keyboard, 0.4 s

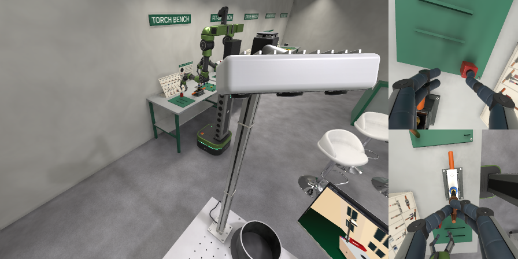R 87 773 2443, 0 100 0, 78 0 -63, 0, tips 0 -10 145, 12 3 144, -12 10 147. L -148 953 2285, 1 100 0, -85 1 52, 47, tips 0 32 146, 12 -32 146, -12 -31 146. Base. Camera 1866, 1 59 81, 100 -1 0

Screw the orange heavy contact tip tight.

R> d1 f1 s2 e24 L> x1
